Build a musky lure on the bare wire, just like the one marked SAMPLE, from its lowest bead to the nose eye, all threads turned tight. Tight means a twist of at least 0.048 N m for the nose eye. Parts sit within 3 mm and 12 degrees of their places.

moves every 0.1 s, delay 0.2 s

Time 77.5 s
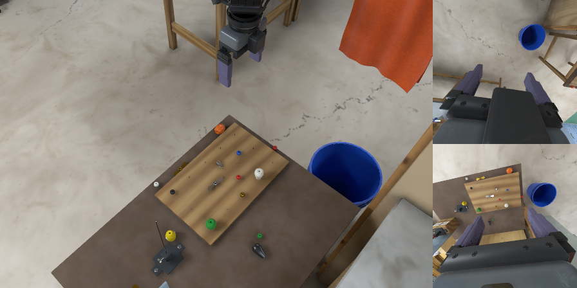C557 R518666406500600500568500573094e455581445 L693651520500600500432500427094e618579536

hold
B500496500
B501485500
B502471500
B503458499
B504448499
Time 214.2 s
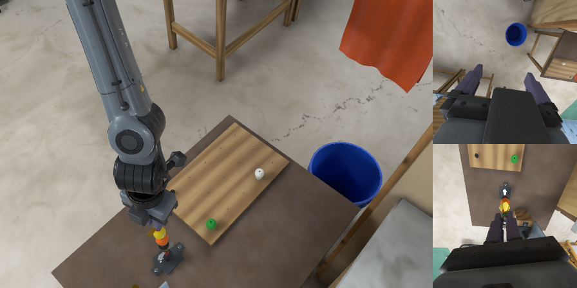C557 R472698329500600500584500445013e454569377 L663616481500600500431500427094e588544497

R500500500500551499500
R500500500500551500500
R499500500500551500500
R500500500500551500500
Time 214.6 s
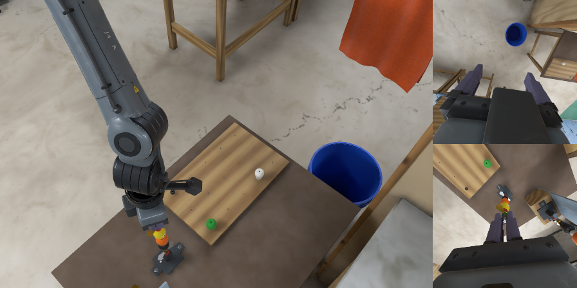C557 R472698329500600500520500402013e446574377 L663616481500600500431500427094e588544497

R500500500500551500500
R500500500500551500500
R500500500500551500500
R500500500500551500500
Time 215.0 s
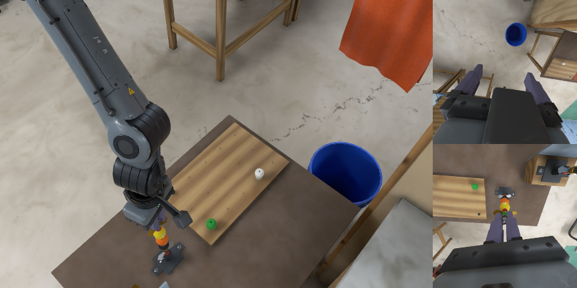C557 R472698329500600500444500417013e439579377 L663616481500600500431500427094e588544497

R500500500500551500500
R500500500500551499500
R500500500500551499500
R500500500500552500500
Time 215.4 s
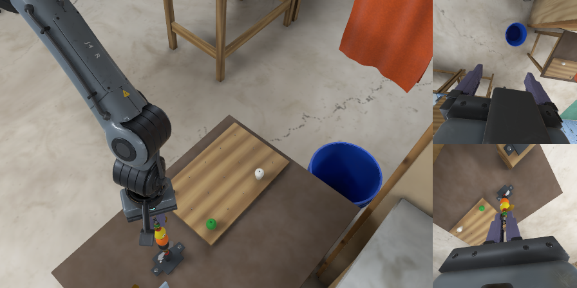C557 R472698329500600500402500481012e435584377 L663616481500600500431500427094e588544497

R500500500500552500500
R500499500500551500500
R500499500501551500500
R500499500500551500500e494511501
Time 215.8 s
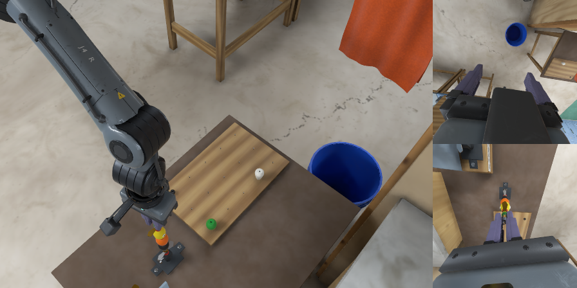C557 R472698329500600499418500558012e431589378 L663616481500600500431500427094e588544497

R500499500500551500500
R500499500500551499500e500500500
R500499500500551499500
R500499500500551500500
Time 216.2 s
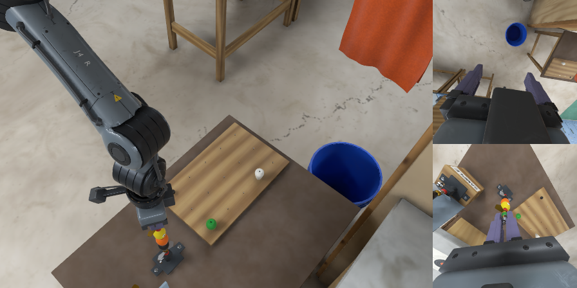C557 R472698329500600500483500599012e429593378 L663616481500600500431500427094e588544497

R500499500500551500500e501498500
R500499500500551500500
R500499500500551500500e500500500
R500499500500552499500
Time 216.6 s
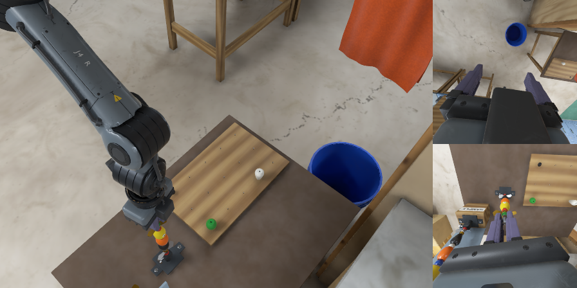C557 R472698329500600499559501581012e429592378 L663616481500600500431500427094e588544497

R500499500500551499500
R500499500500551500500
R500499500501548500500
R500499500500529499500
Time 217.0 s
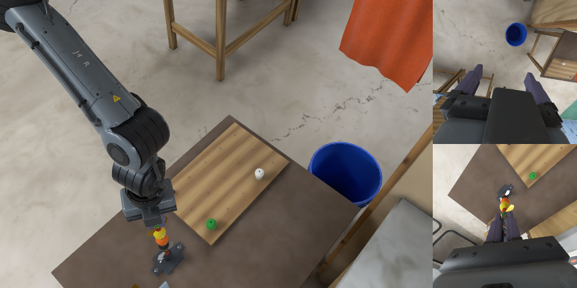C557 R472698329500600499599500515012e429593378 L663616481500600500431500427094e588544497

R500499500500510500500
hold
hold
hold
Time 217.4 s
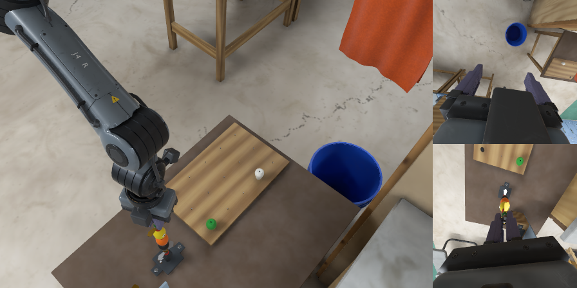C557 R472698329500600500595500469012e429594378 L663616481500600500431500427094e588544497

hold
hold
R500498500
hold
hold
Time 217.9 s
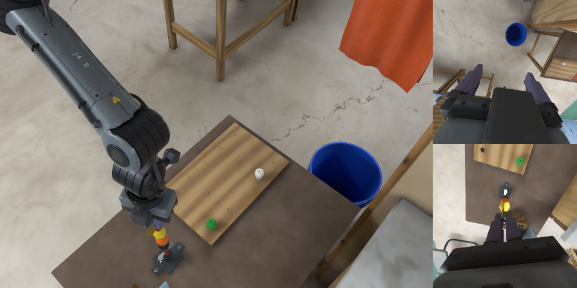C557 R472698329500600500595500469012e429594378 L663616482500600500431500427094e588544497

R500498500500500500514
hold
hold
hold
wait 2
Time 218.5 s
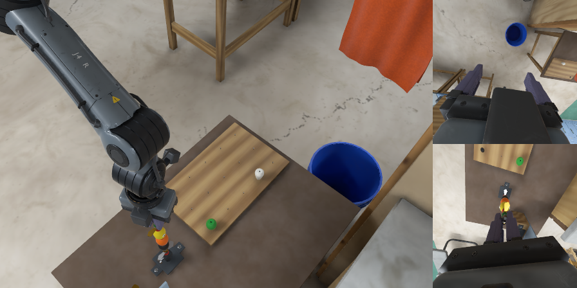C557 R472698329500600500595500469019e429594378 L663616481500600500431500427094e588544497

R500501500500488500500
R500500500500467500500
R500500500500453500500
R500500500500449500500
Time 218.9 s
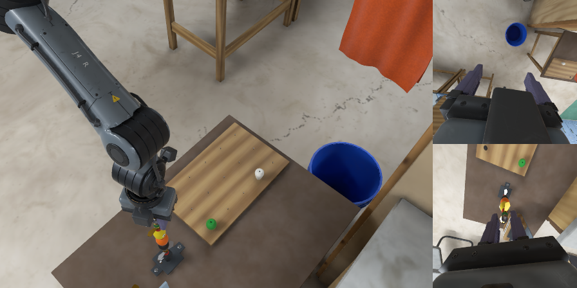C557 R472697329500600500599500484026e429594378 L663616481500600500431500427094e588544497

R499500500500449500500
R500500500500449500500
R500500500500449500500
R500500500500448500500
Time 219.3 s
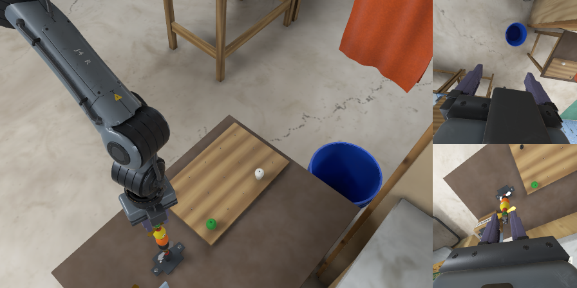C557 R472697329500600500582500558026e430591378 L663616481500600500431500427094e588544497

R500500500500448500500
R500499500500449500500e504493500
R500500500499449500500
R500500500500449500500
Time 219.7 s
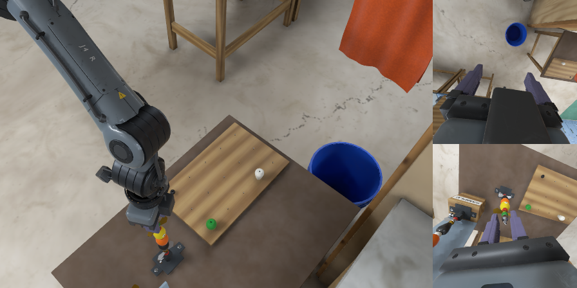C557 R472697329500600500515500599026e432587378 L663616481500600500431500427094e588544497

R500500500500449500500
R500499499499449500500
R500500500500449500500
R500500500500449500500
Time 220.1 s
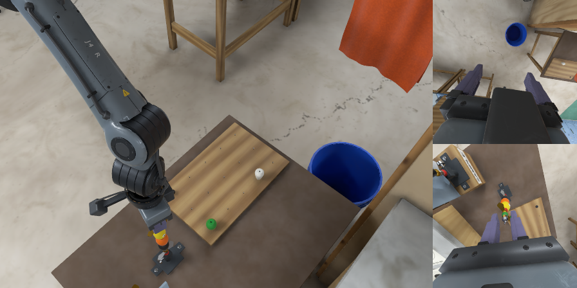C557 R472697329500600500440500580026e435583377 L663616481500600500431500427094e588544498

R500500500500449500500
R500500500500449500500
R500500500500449500500
R500500500500449500500
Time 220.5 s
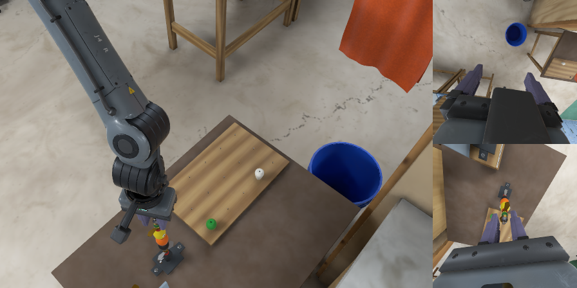C557 R472697329500600500401500514026e441577377 L663616481500600500431500427094e588544498

R500500500500449500500
R500500500500449500500
R500500501500449500500
R500500500500449500500
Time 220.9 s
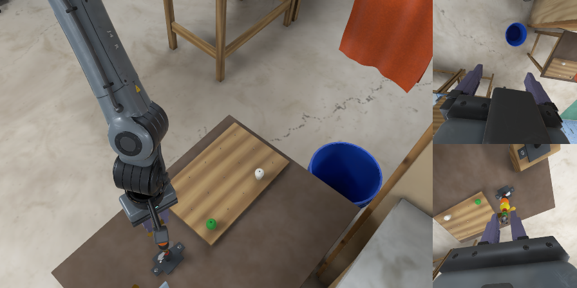C557 R472697329500600500421500439026e448572377 L663616481500600500431500427094e588544498

R500500499500449499500e513494500
R500499500500449499500e505497500
R499500500500449500500e499500500
R500500500500449500500e499501500
